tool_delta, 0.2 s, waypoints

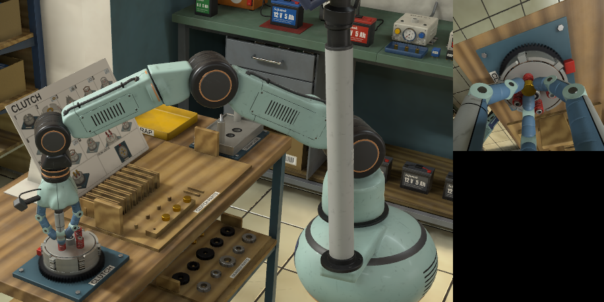R -340 940 1403, 0 100 1, -22 -1 97, 14, tips 0 -15 146, 13 8 146, -13 8 146. Base. Camera 1049, 1 46 89, 100 -3 0

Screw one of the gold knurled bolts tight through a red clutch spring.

R500500500500500560496t500521487i473484480m527484480 B500500500
